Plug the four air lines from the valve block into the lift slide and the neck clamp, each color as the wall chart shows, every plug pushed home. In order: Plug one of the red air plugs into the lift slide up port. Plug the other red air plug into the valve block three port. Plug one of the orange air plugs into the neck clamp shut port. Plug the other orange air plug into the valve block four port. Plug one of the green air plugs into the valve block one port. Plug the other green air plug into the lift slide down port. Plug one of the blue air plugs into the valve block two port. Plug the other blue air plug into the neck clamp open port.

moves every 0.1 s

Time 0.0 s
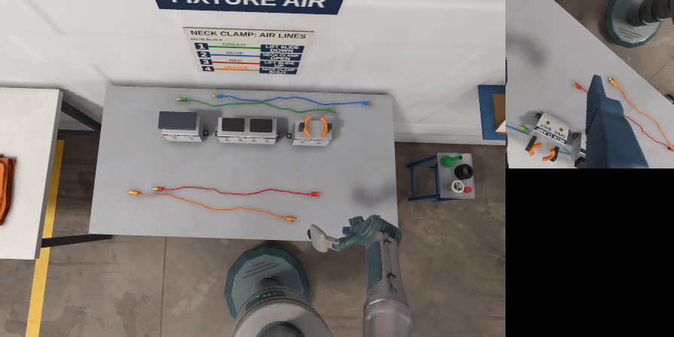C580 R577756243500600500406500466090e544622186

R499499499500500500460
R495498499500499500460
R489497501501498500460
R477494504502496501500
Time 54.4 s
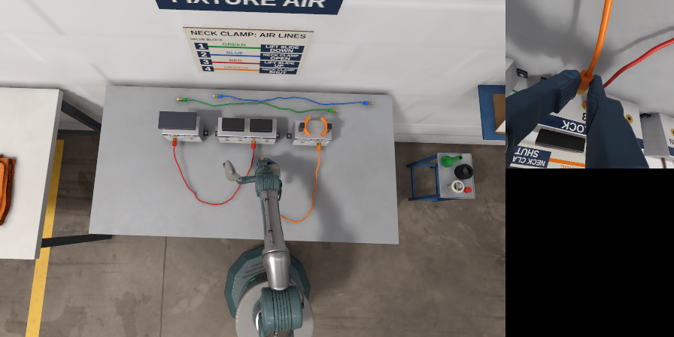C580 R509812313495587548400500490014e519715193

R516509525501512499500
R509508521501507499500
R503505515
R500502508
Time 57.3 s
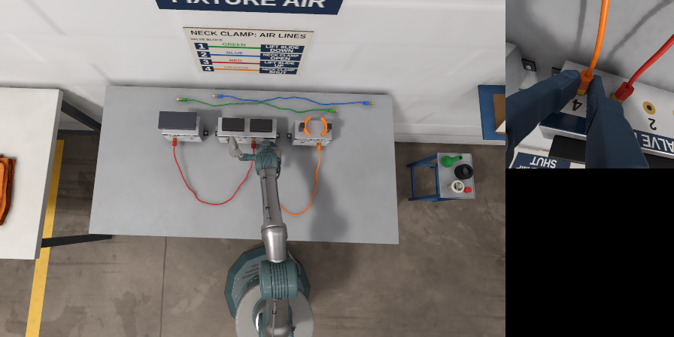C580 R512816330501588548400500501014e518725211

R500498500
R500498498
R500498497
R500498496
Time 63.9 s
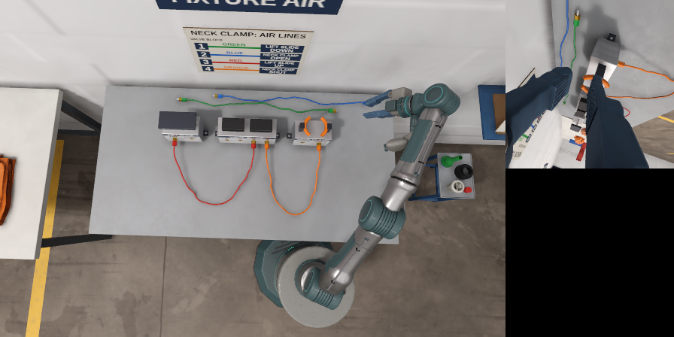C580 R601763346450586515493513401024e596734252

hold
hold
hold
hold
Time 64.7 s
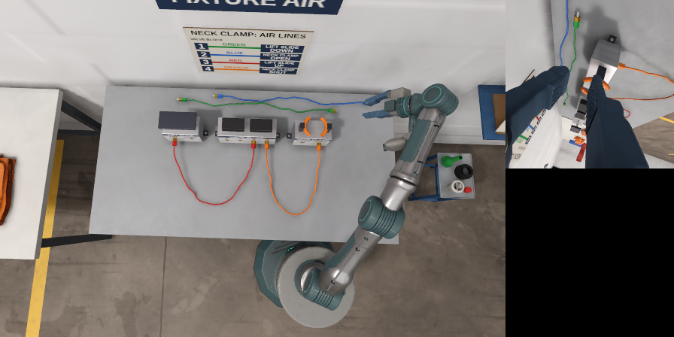C580 R601765347451586515493513401028e597736253

R500535518
R500544522
R501547523501499500500
R500548523
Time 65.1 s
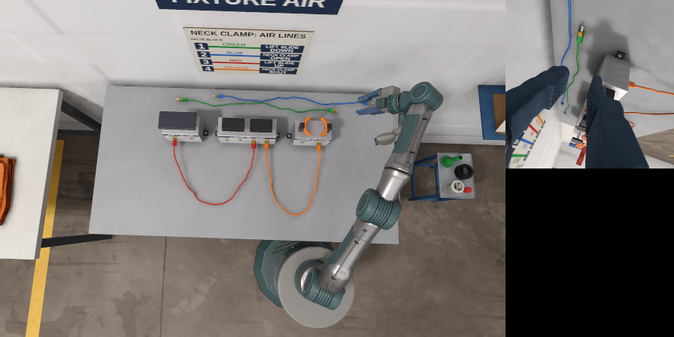C580 R601784357450585515494513401028e598744260

R498548522
R492548519500500499500
R486546515
R483538510
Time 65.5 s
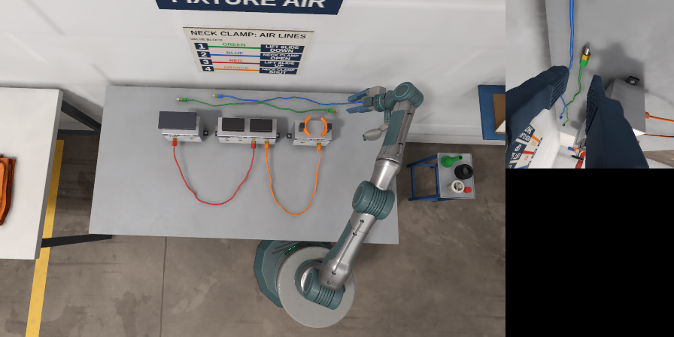C580 R598805366450586514495513401028e597752267

R484529506
R488518502
R493511500
R497504499
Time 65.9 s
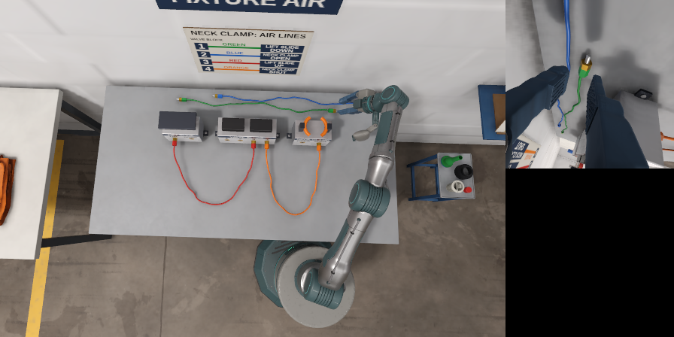C580 R593815368451586515494514401028e595752268

R498500499500499500500
R499498499
hold
hold
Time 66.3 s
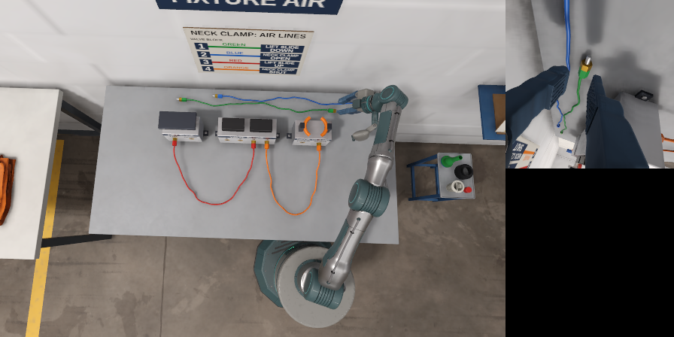C580 R593816368450586514495513401028e595753268

R497502498
R495507499501501500500
R492512500
R490515501500501499500
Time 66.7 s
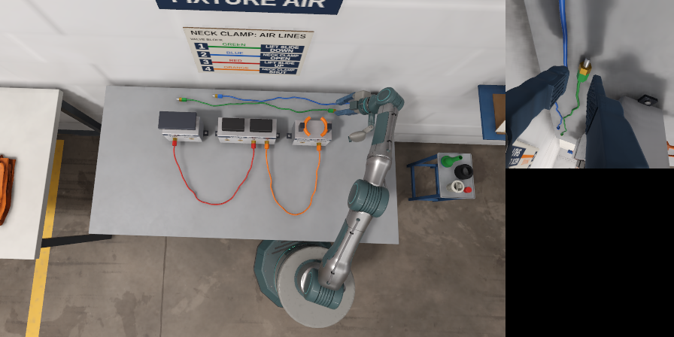C580 R590820368451586515494514401028e594752268

R490516501
R491513501
R494508500
R496504499
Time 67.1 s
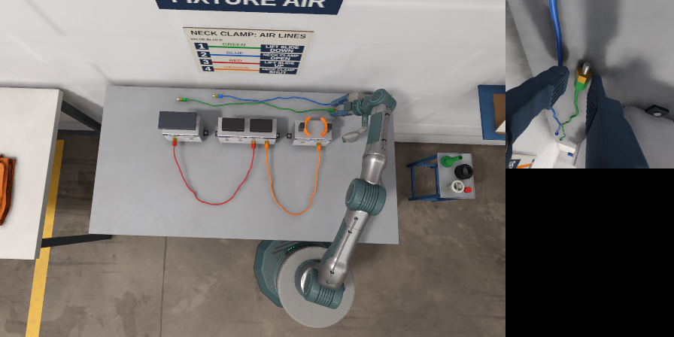C580 R587826369451586515494514401028e593753269

R498501499
hold
hold
hold
R499498499501500500472
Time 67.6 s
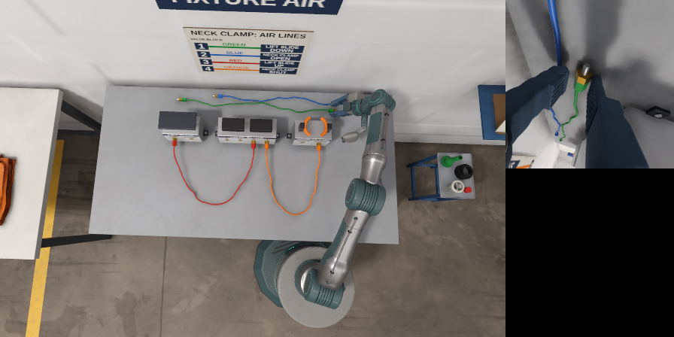C580 R587826369451586515494514401028e592753269

hold
hold
hold
hold
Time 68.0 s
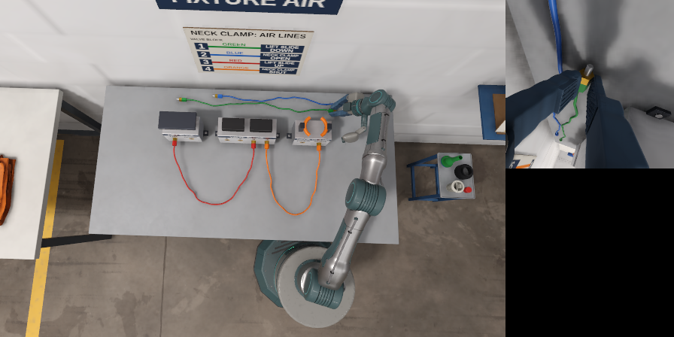C580 R587826369451586516494514401013e592753269

hold
R501497498
R505493498
R512490494500501500500
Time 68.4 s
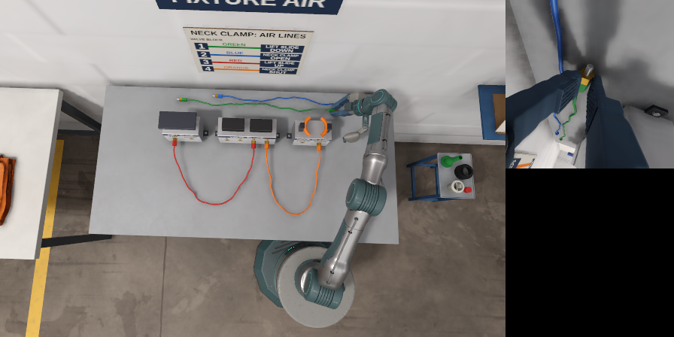C580 R589824369451586516494514401013e593753269

R520489487500502500500
R527490479500503500500
R531492475500505500500
R532495474500507500500
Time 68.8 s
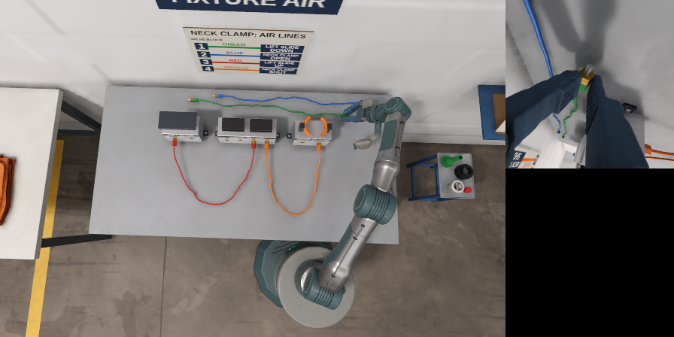C580 R601821361452586519487515402013e597746263

R532496473499507500500
R531497472499506499500
R530498470500506499500
R528498468500507500500
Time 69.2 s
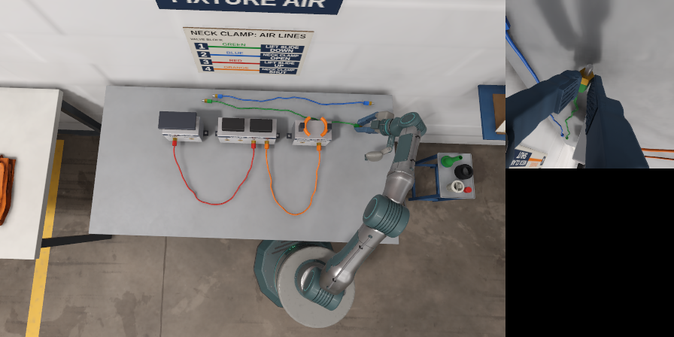C580 R615821349454586524478515404013e602738254

R526498467499507500500
R524500466499507499500
R521502466500507499500
R518503468500506500500
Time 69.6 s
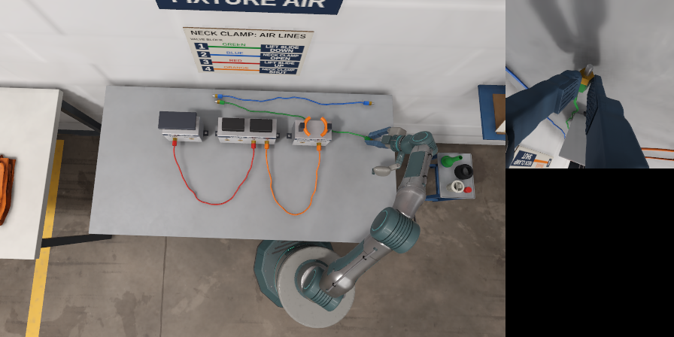C580 R625822335457586529467515407013e604731243

R515505474499505500500
R510507483499503500500
R504507492499502500500
R501504496
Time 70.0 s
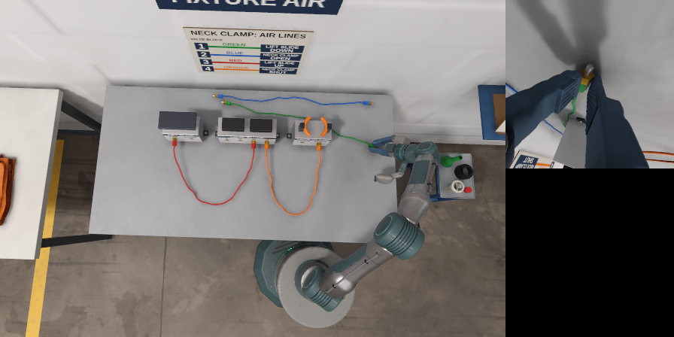C580 R629825329458586530463514408013e606729239

R499501498
hold
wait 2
R500498499501500500511
hold
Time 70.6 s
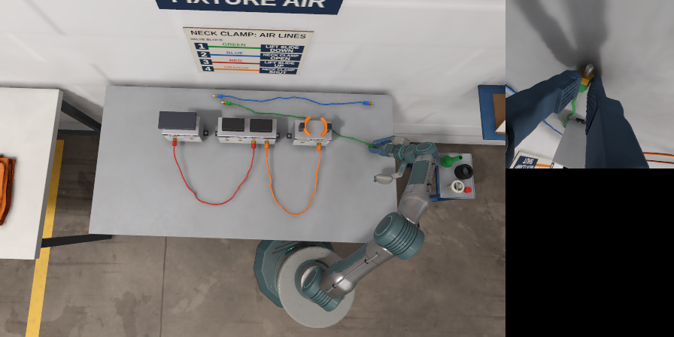C580 R629825329458586530463514408013e606729239

hold
R499499499
hold
hold
R501495497500502500500
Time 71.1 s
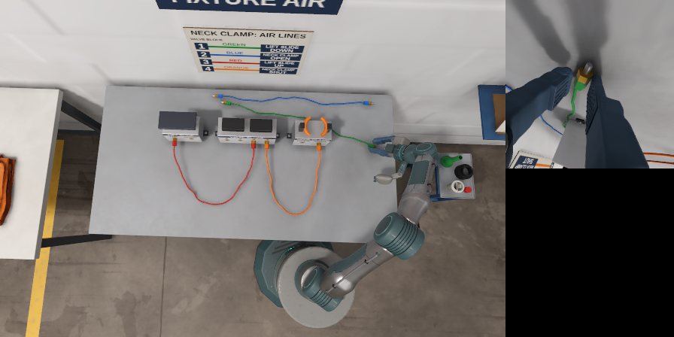C580 R629826329458586530463514408024e606729239

R503490495500504500500
R505485494500507499500
R506483495499511499500
R505484497499515499500
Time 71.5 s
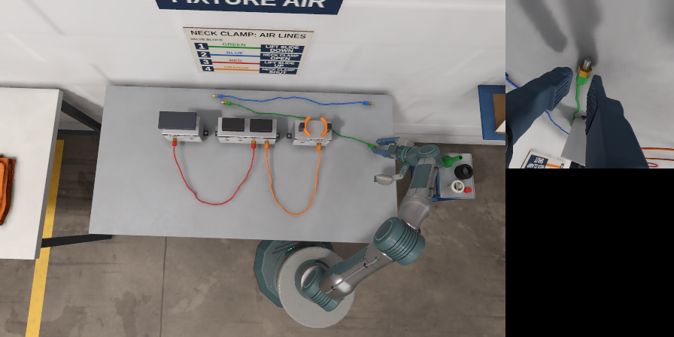C580 R631820327462586534453514413024e604725235

R504488499499518499500
R501492500499519499500
R500494502498519499500
R499495502498519499500
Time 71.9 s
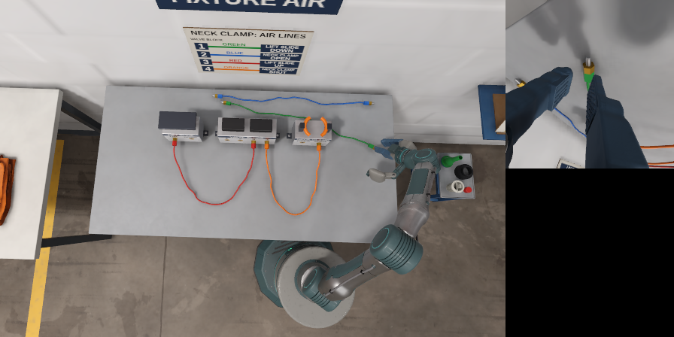C580 R632817328474587541431513429024e599721230

R499496502498519499500
R499497502499519499500
R499497502499518500500
R499496502498518500500
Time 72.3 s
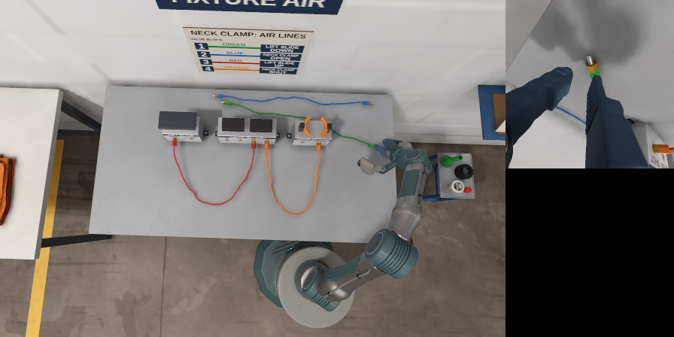C580 R632816329487589545414512451024e594718228

R498496502498519499500
R498496502498519499500
R498496501498519500500
R499496502498519500500
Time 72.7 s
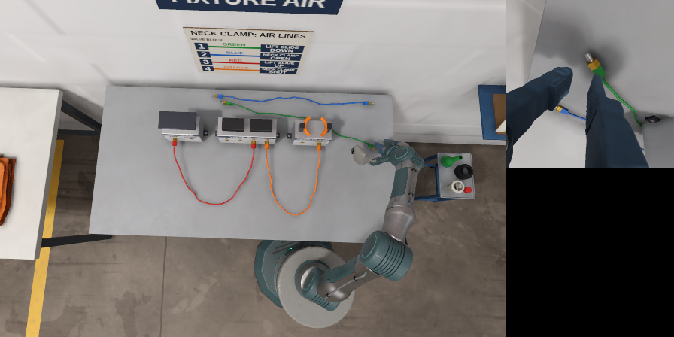C580 R631815331500590543403511477024e590716227

R499496502499519500500
R499497501499519500500
R498497501498519501500
R498497501498519501500
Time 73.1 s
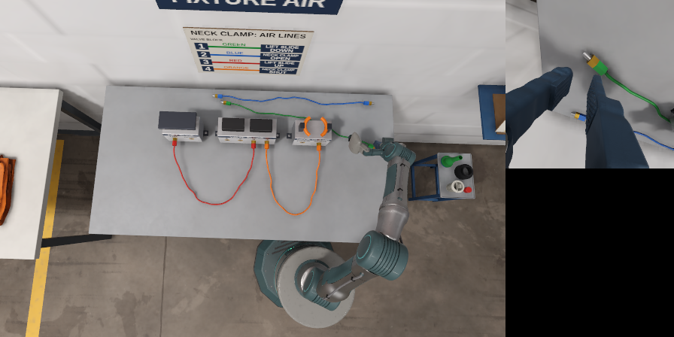C580 R631814332511591539401510505024e587716227

R498497501499519501500
R498497501500519500500
R498497502500519500500
R498497502501519500500
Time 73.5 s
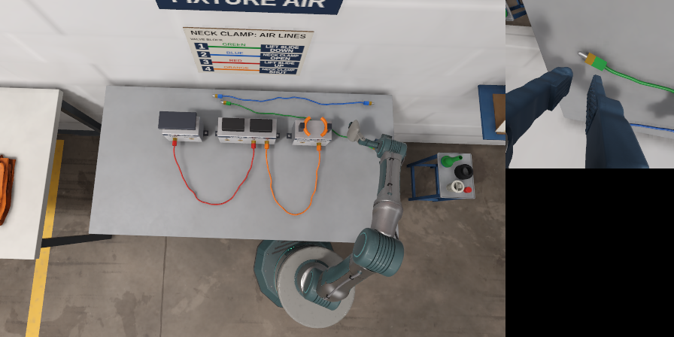C580 R630814333521592534406509533024e585716229

R497497502501519500500
R497498502501519500500
R497498503502519500500
R498499503503519499500
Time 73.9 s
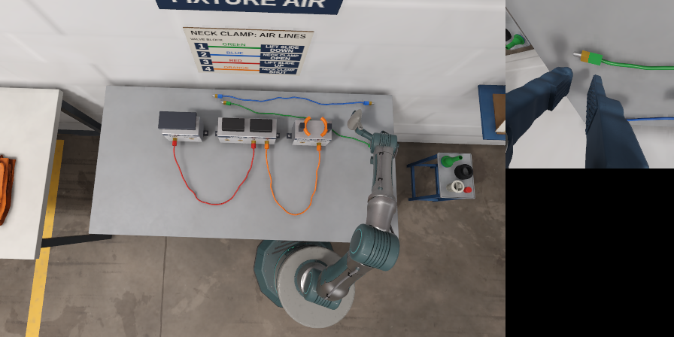C580 R629813335530591528420508559024e583717232

R497499502502519498500
R497498502502519498500
R497498502503518498500
R497499502503518498500
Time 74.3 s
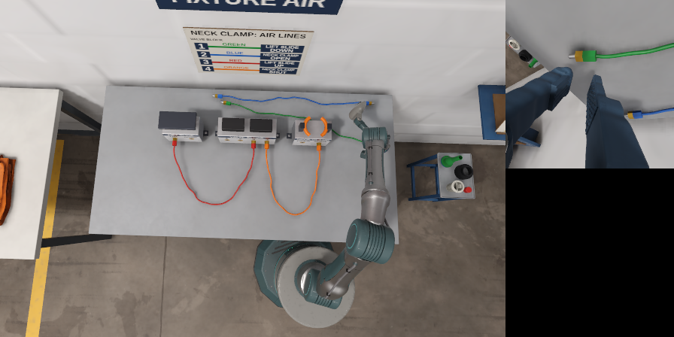C580 R628813336539590521439507579024e581719236

R497499502502519498500
R497499502502519498500
R497499502501519498500
R497498501501519498500
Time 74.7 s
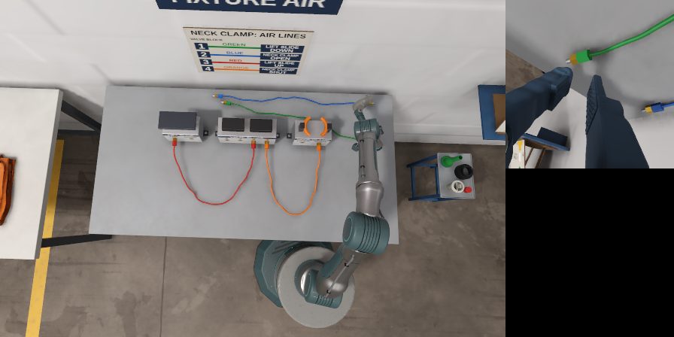C580 R627813337546588511465506593024e579723242

R498500500501518498500
R498500499501518498500
R497500499501519498500
R498500499501519499500
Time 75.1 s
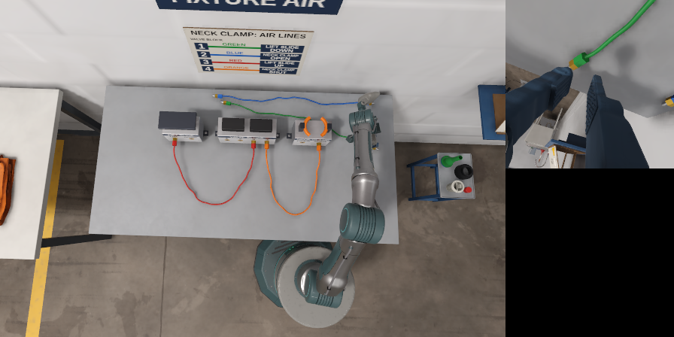C580 R626814338549587499493505600024e579727249

R499500499501519499500
R499501498500519499500
R498501497500518499500
R499501498501516500500
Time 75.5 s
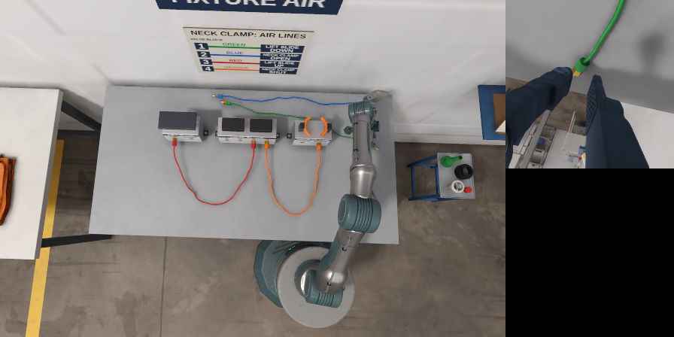C580 R626815337548587487518505598024e580733256

R499500498501513500500
R500500498500510500500
R499499498500507499500
hold
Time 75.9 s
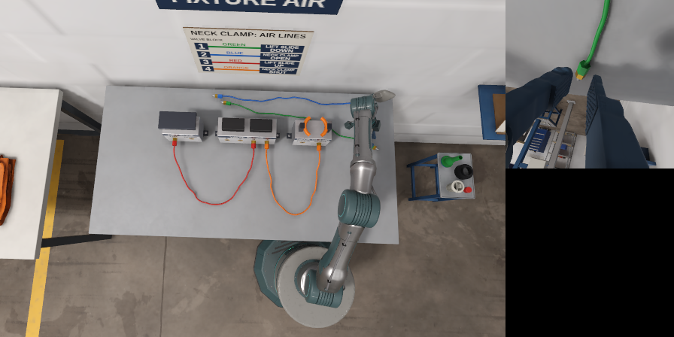C580 R626816337545587479537504593024e581737259

R499498498500501500500
hold
R500499499
hold
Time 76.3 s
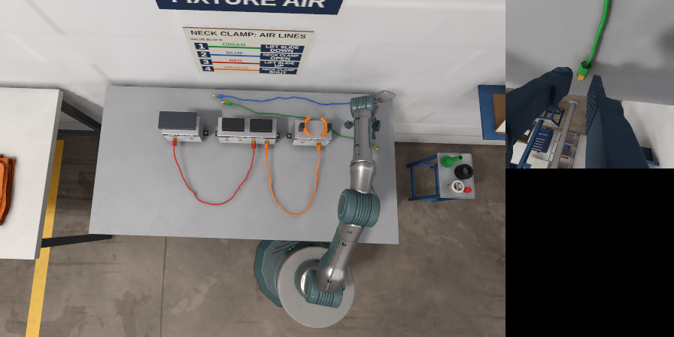C580 R626816337545587478538504592024e581737260

hold
R502502498500501500504
R505506496500503500500
R509512495500504500500
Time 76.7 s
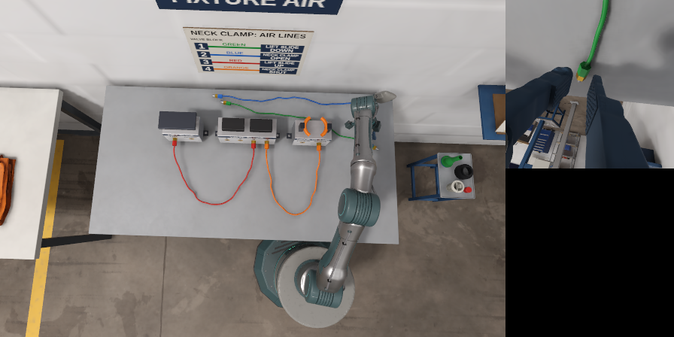C580 R627817336544587477540504592025e582738260

R510516494500505500500
R509516494
R507514494
R505509495
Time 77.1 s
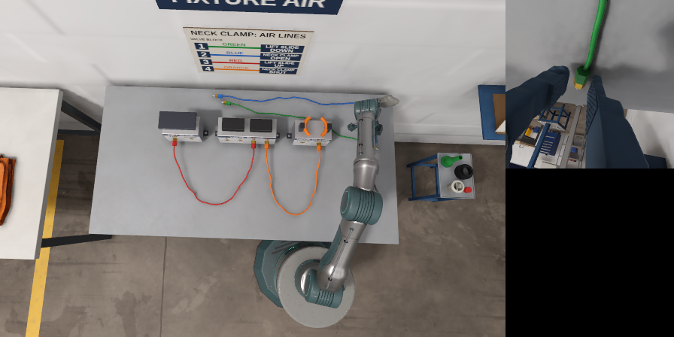C580 R631824335543587475544504590028e584740261

R503505496
hold
hold
hold
R499499499501500499472
